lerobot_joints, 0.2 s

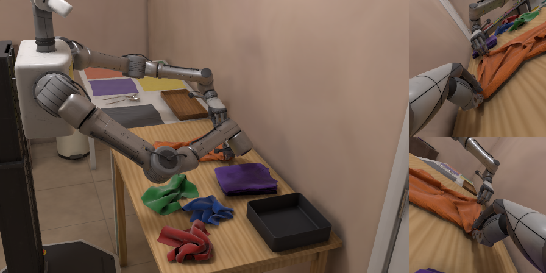R joints 48 27 -35 71 94 -59 -56, 723 -43 809, 6 37 -93, 16 91 37, 0, tips 18 46 132, 25 62 135, 6 62 135, -11 57 132. L joints 57 41 -50 55 117 -61 -72, 760 222 808, 6 -25 -97, -23 94 -26, 0, tips 18 -45 132, 24 -61 135, 6 -60 135, -11 -57 132. Torso joints 698. Base. Camera 145 -1669 1747, 25 86 -44, 96 -26 4
{"right_j1.pos": 48.0, "right_j2.pos": 26.9, "right_j3.pos": -35.4, "right_j4.pos": 71.3, "right_j5.pos": 94.0, "right_j6.pos": -59.0, "right_j7.pos": -56.4, "right_grip.pos": 0, "right_thumb_x.pos": 18.0, "right_thumb_y.pos": 46.0, "right_thumb_z.pos": 132.0, "right_index_x.pos": 24.7, "right_index_y.pos": 61.6, "right_index_z.pos": 135.0, "right_middle_x.pos": 6.0, "right_middle_y.pos": 62.4, "right_middle_z.pos": 135.3, "right_ring_x.pos": -11.4, "right_ring_y.pos": 57.4, "right_ring_z.pos": 131.7, "left_j1.pos": 57.4, "left_j2.pos": 41.2, "left_j3.pos": -49.7, "left_j4.pos": 54.6, "left_j5.pos": 116.6, "left_j6.pos": -61.5, "left_j7.pos": -72.0, "left_grip.pos": 0, "left_thumb_x.pos": 17.9, "left_thumb_y.pos": -45.4, "left_thumb_z.pos": 131.9, "left_index_x.pos": 24.1, "left_index_y.pos": -60.9, "left_index_z.pos": 134.9, "left_middle_x.pos": 6.5, "left_middle_y.pos": -59.9, "left_middle_z.pos": 134.7, "left_ring_x.pos": -10.9, "left_ring_y.pos": -56.6, "left_ring_z.pos": 131.7, "t1.pos": 697.8, "forward.pos": 0.0, "left.pos": 0.0, "turn_left.pos": 0.0}

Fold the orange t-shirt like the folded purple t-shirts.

{"right_j1.pos": 48.0, "right_j2.pos": 27.0, "right_j3.pos": -35.3, "right_j4.pos": 71.2, "right_j5.pos": 94.1, "right_j6.pos": -59.1, "right_j7.pos": -56.5, "right_grip.pos": 0, "right_thumb_x.pos": 17.9, "right_thumb_y.pos": 55.3, "right_thumb_z.pos": 128.0, "right_index_x.pos": 23.2, "right_index_y.pos": 53.0, "right_index_z.pos": 131.8, "right_middle_x.pos": 5.9, "right_middle_y.pos": 58.3, "right_middle_z.pos": 133.0, "right_ring_x.pos": -11.4, "right_ring_y.pos": 57.8, "right_ring_z.pos": 131.7, "left_j1.pos": 57.4, "left_j2.pos": 41.2, "left_j3.pos": -49.7, "left_j4.pos": 54.8, "left_j5.pos": 116.6, "left_j6.pos": -61.4, "left_j7.pos": -71.9, "left_grip.pos": 0, "left_thumb_x.pos": 17.9, "left_thumb_y.pos": -54.8, "left_thumb_z.pos": 128.4, "left_index_x.pos": 23.0, "left_index_y.pos": -53.1, "left_index_z.pos": 132.1, "left_middle_x.pos": 6.1, "left_middle_y.pos": -57.8, "left_middle_z.pos": 133.1, "left_ring_x.pos": -10.9, "left_ring_y.pos": -57.2, "left_ring_z.pos": 131.7, "t1.pos": 697.8, "forward.pos": 0.2, "left.pos": -0.2, "turn_left.pos": 0.0}
